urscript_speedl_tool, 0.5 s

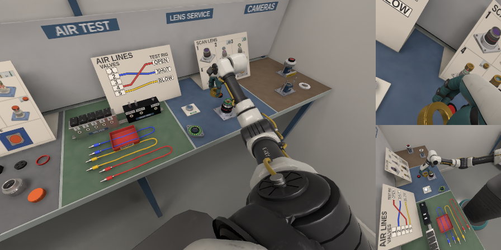R 149 476 695, -1 100 0, -30 0 95, 51, tips 16 14 124, 24 77 125, 6 81 125, -10 42 56, -22 41 51. Base. Head -36 46. Camera 1477, 1 73 68, 100 -1 0

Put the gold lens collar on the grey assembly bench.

speedl(in_tool([0.043, 0.039, 0.160, -0.01, 0.00, 0.37]), a=5)
rq_move(160)
set_thumb([0.000, 0.000, 0.000])
set_index([0.000, 0.000, 0.000])
set_middle([0.000, 0.000, 0.000])
set_ring([0.000, 0.000, 0.000])
set_little([0.000, 0.000, 0.000])
set_base([0.000, 0.000, 0.000])
set_head([0.00, 0.00])
